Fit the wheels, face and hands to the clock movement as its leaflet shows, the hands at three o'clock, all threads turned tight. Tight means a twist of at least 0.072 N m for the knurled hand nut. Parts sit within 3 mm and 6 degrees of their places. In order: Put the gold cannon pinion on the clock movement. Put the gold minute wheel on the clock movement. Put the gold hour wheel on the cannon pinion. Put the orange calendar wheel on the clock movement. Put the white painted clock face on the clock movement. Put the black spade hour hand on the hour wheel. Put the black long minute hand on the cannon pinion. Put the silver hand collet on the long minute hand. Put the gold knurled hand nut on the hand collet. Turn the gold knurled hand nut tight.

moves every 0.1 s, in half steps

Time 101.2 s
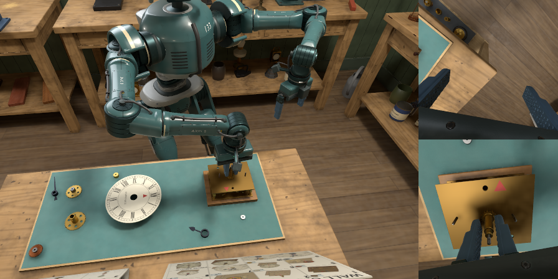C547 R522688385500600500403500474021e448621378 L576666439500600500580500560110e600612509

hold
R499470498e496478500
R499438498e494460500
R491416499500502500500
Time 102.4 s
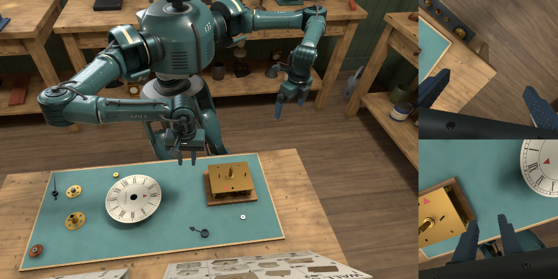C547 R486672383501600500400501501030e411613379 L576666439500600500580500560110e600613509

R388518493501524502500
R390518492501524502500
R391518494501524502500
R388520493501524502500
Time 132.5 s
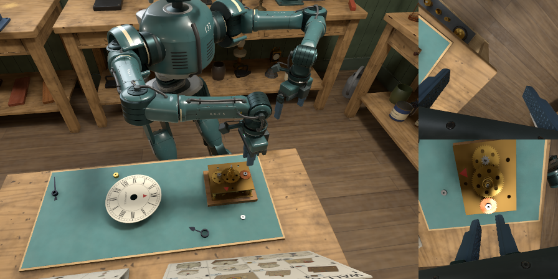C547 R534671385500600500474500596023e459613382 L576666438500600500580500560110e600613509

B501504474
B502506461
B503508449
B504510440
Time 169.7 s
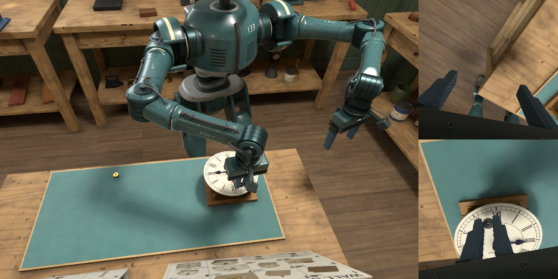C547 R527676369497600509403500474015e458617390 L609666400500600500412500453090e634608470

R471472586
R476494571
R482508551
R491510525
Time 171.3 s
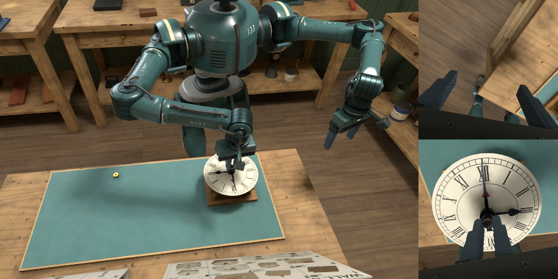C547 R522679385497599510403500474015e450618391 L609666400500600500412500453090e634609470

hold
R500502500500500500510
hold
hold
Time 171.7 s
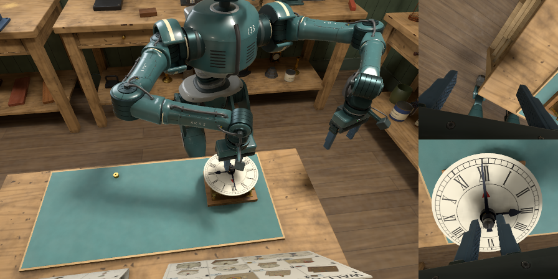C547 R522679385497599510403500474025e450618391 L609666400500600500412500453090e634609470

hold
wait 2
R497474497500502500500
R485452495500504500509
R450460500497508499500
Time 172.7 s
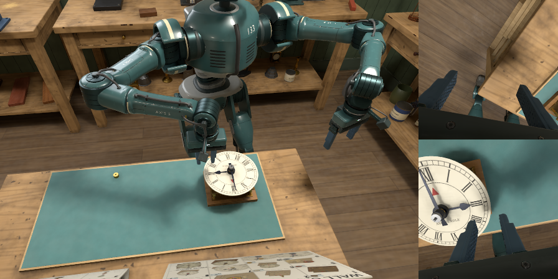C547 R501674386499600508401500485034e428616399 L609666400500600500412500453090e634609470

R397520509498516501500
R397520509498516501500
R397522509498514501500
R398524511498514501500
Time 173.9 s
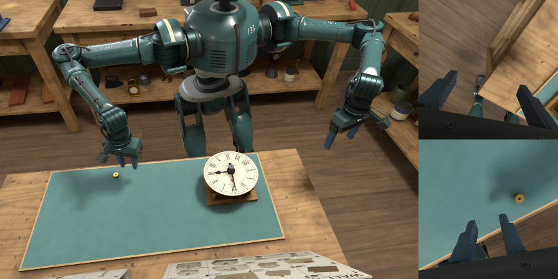C547 R436690392500600502402500518034e389622448 L609666400500600500412500453090e634609470

R413534509496514502500
R431532507496510502500
R452528505498508501500
R477516501
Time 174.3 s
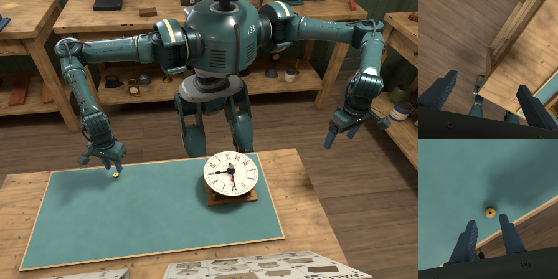C547 R420697394500600500403500526034e387623458 L609666400500600500412500453090e634609470

R491506499
hold
hold
R503516501
R503530503500500500495
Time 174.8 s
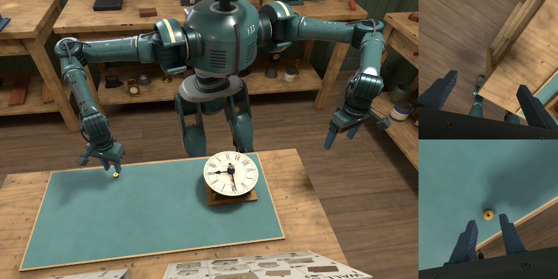C547 R420698394500600500403500526034e387622458 L609666400500600500412500453090e634609470

R502538504
R501538502
R500530500
R500520500e502504495
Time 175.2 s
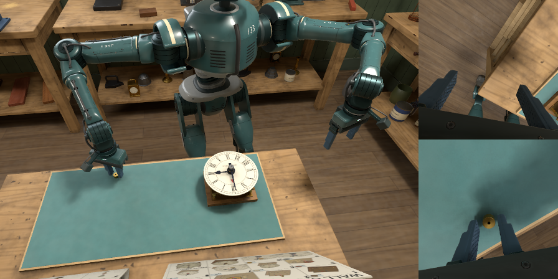C547 R420705394500600500403500526029e387622455 L609666400500600500412500453090e634609470

R500510500e500506500
hold
hold
R500500500500500500472
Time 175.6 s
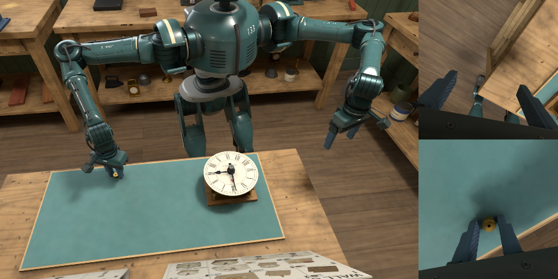C547 R420707394500600500403500526029e387623455 L609666400500600500412500453090e634609470

hold
hold
hold
hold
hold
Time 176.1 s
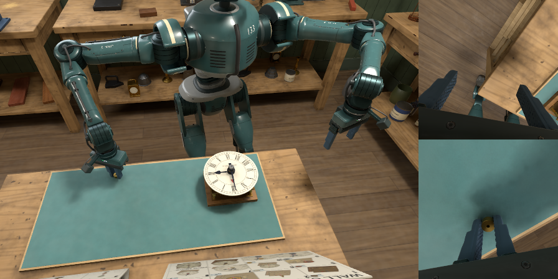C547 R420707394500600500403500526018e387623455 L609666400500600500412500453090e634609470

R516478497500490500500
R535458496500480500500
R560450494500472500500
R579454492500466500500
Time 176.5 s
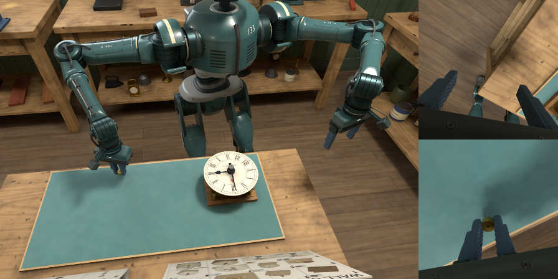C547 R425702394500600500401500517018e388623453 L609666400500600500412500453090e634609470

R592458491500462500500
R596460492502462499500
R596462492502464499500
R597464489499462498500
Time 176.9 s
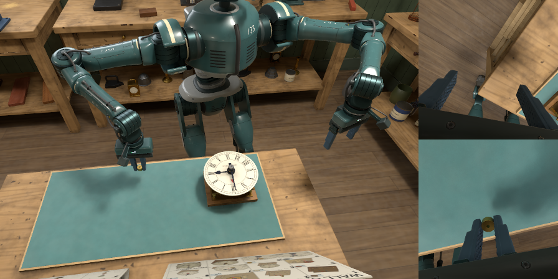C547 R444693392500600500401500490018e392622440 L609666400500600500412500453090e634609470

R598468491499462498500
R598468491502462499500
R598468491500462500500e555486414 Le499500498
R598470491500462500500e561482418
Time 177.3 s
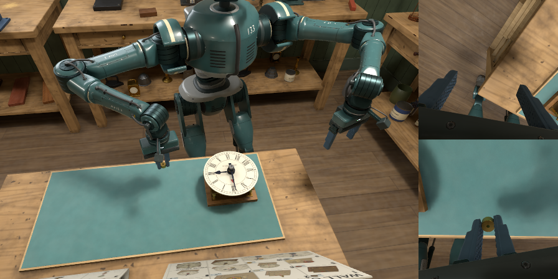C547 R468685390500600500409500459018e401621422 L609666400500600500412500453090e634609470

R596470492499464498500e566482424
R599472493502462499500e573486426
R598474491502462499500e576484433
R600474490499462498500e583484439
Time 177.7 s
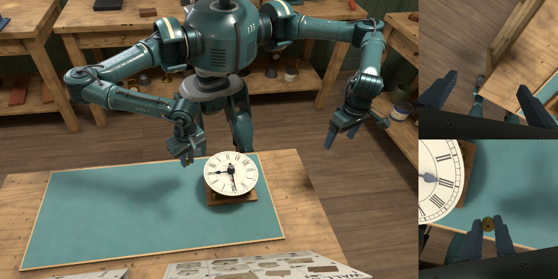C547 R486679388500600501421500438018e416617406 L609665400500600500412500453090e634608470

R600474490499462498500e586482446
R600476490499464498500e593480452
R598480491500464500500e593486458
R593486493500466500500e588492467
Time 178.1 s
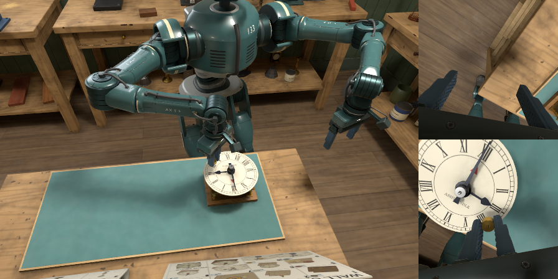C547 R510674386499600500444500417018e436614395 L609666400500600500412500453090e634609470

R574494495499472498500
R555502496499478498500
R527504497
R508502499
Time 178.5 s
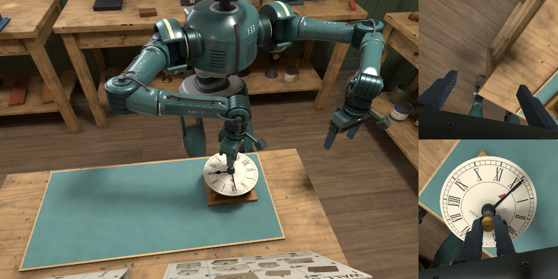C547 R522673385500600500458500409018e447614392 L609666400500600500412500453090e634609470

hold
hold
hold
R499508498
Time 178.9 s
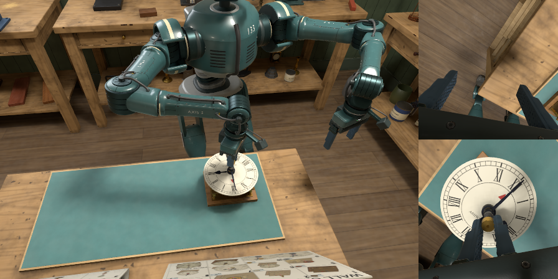C547 R522674385500600500458500409018e447614392 L609666400500600500412500453090e634609470

R499514498
R499518498
R500516500
R498510501
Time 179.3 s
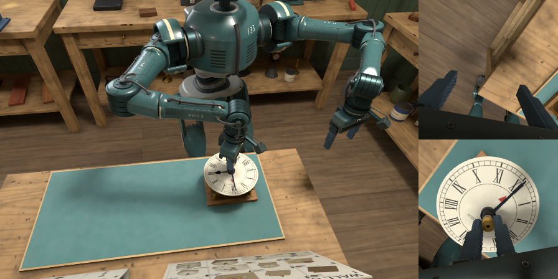C547 R521677385500600500457500409018e447615392 L609666400500600500412500453090e634609470

hold
hold
R500500500500528500500
R500500500500562500500
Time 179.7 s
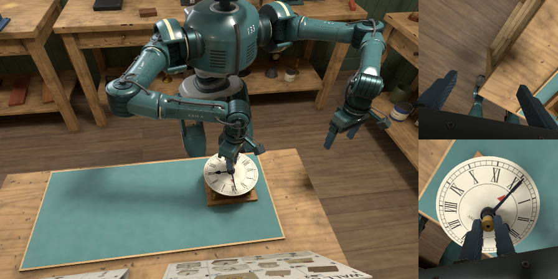C547 R521677385500600500445500416018e447616392 L609666400500600500412500453090e634609470

R500500500500590500500e498492501
R499500498500608500500
R499500498498618501500
R499500498498622501500e500498500
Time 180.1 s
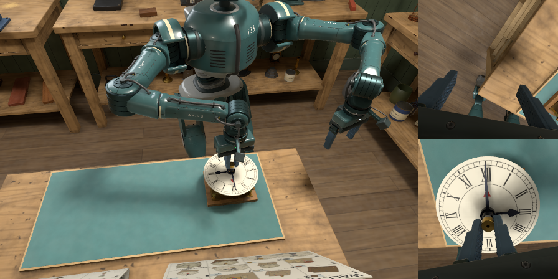C547 R522677385500600500402500480018e447615392 L609666400500600500412500453090e634609471

R497500499498622501500
R497500499498622501500e498494501
R497500499499622503500
R497500499499620503500e504490500
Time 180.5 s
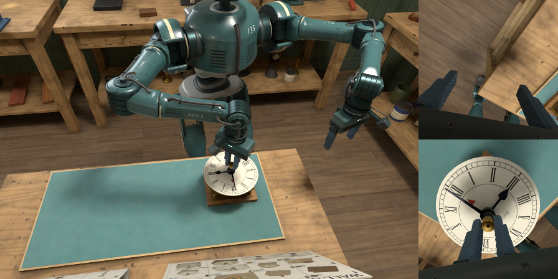C547 R522677385500600500423500564018e447614392 L609666400500600500412500453090e634609470

R497500499498622501500
R498500501499620503500
R498500501501620502500e500496500
R498500501500622500500
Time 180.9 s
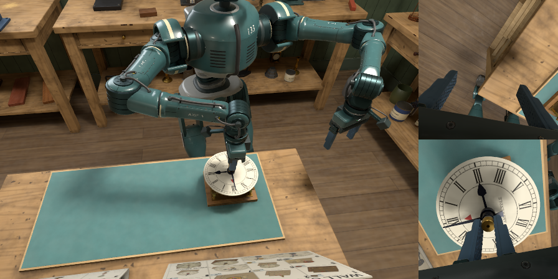C547 R522677385500600500500500600018e447613392 L609665400500600500412500453090e634609470

R498500501498622501500e498494501
R498500501499622503500
R498500501501622502500e504490500
R498500501500620500500
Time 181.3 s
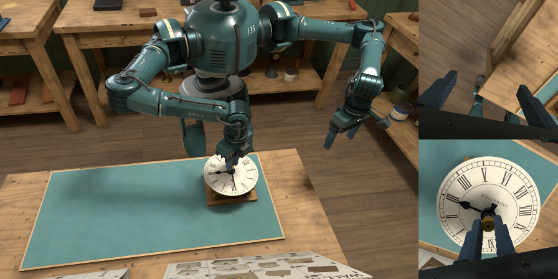C547 R522677385500600500570500571018e448612392 L609666400500600500412500453090e634609470

R498500501498620501500
R498500501501620502500e504494500
R498500501501620502500
R498500501498622501500
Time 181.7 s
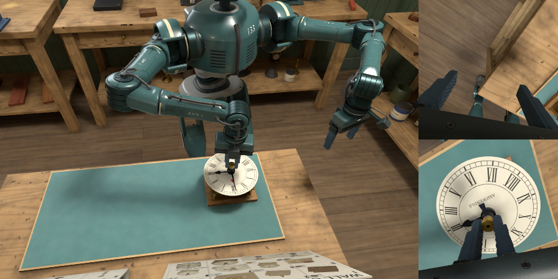C547 R522677385500600501598500480018e448611392 L609666400500600500412500453090e634609470

R500500500498622501500e504492500
R500500500498618501500
R500500500500608500500
R500500500500594500500e503492501
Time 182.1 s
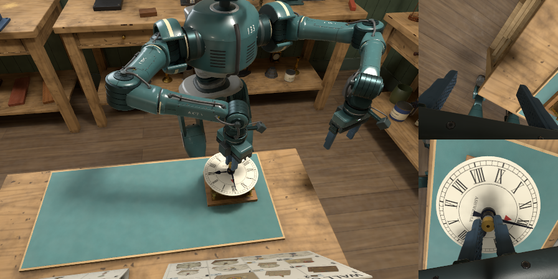C547 R521677385501600500552500415018e448610392 L609666400500600500412500453090e634609470

R500500500500570500500
R500500500500546500510
R500500500500524500508
hold
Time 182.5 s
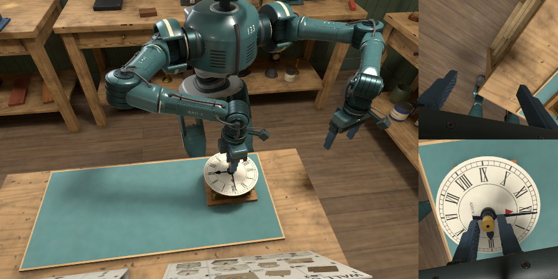C547 R521677385501600500525500403026e448609392 L609666400500600500412500453090e634609470

hold
R500500500501494502500
R500500500501472502500
R500500500500444500500
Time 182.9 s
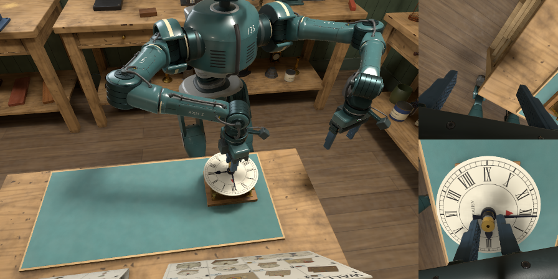C547 R521677385500600500538501408026e448609392 L609666400500600500412500453090e634609470

R500500500499414498500
R500498500500394500500e500500500
R500500500500386500500
R500500500502384499500
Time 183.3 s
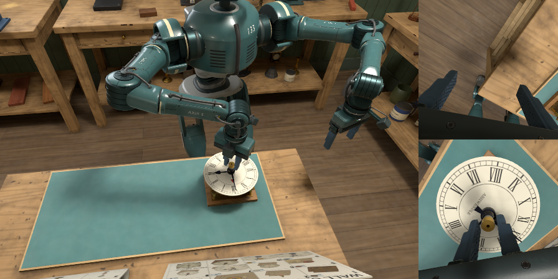C547 R522677385500600500592500460026e448610392 L609666400500600500412500453090e634609470

R498502501502386499500
R500500500500386500500e500500500
R500500500500384500500
R500500500500384500500
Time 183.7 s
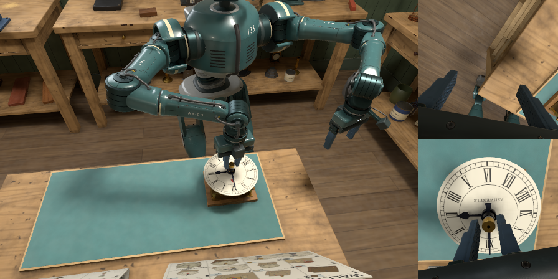C547 R521677385500600500595500532026e447611392 L609666400500600500412500453090e634609470

R500500500500384500500
R500500500500384500500e502504499
R500500500500384500500
R500500500500384500500e500500500
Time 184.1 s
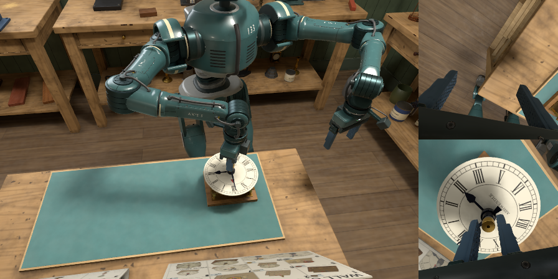C547 R521677385500600500528500596026e447613392 L609666400500600500412500453090e634609470

R500500500503384501500
R500500500501386502500
R500500500500384500500e500502500
R500500500502384499500
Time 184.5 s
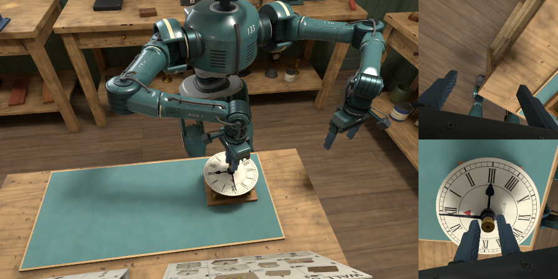C547 R521677385500600500448500585026e447614392 L609666400500600500412500453090e634609470

R500500500502384499500
R500500500500384500500e500502500
R500500500500384500500
R500500500502384499500
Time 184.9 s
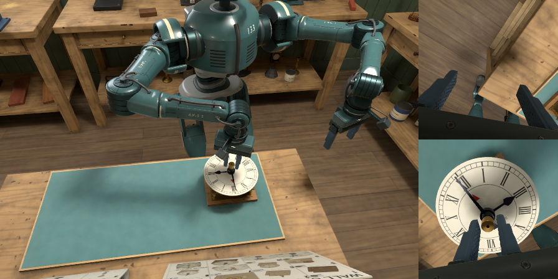C547 R521677385500600500401500516026e447614392 L609666400500600500412500453090e634609470

R500500500502386499500e500502500
R500500500502388499500
R500500500500402500500
R500500500499424498487
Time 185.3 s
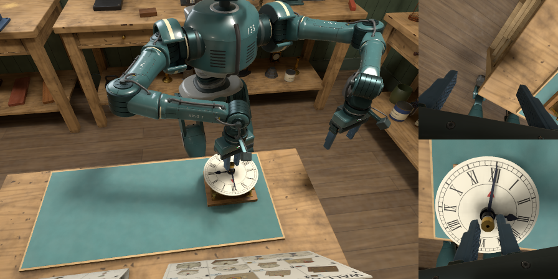C547 R521677385500600500417500444026e447615392 L609666400500600500412500453090e634609470

R500500500499458498500
R500500500500484500500
hold
hold
hold
